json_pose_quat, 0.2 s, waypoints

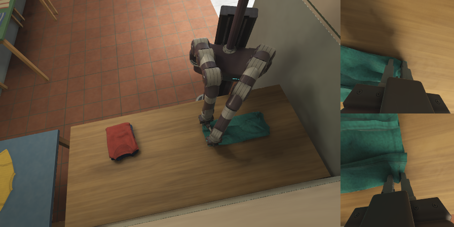R 397 -69 817, -1 0 -100, 42 -91 0, 21. L 539 4 818, 0 0 -100, 42 -91 0, 21. Base. Camera 940 -102 2073, -41 -17 -90, -24 97 -7
{"right": {"position": [0.397, -0.069, 0.817], "rotation": [0.000, -0.977, -0.214, 0.004], "gripper": 0.021}, "left": {"position": [0.539, 0.004, 0.818], "rotation": [0.002, 0.977, 0.215, -0.001], "gripper": 0.021}, "base": [0.000, 0.000, 0.000]}

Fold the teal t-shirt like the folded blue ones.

{"right": {"position": [0.396, -0.066, 0.817], "gripper": 0.015}, "left": {"position": [0.538, 0.007, 0.817], "gripper": 0.015}}
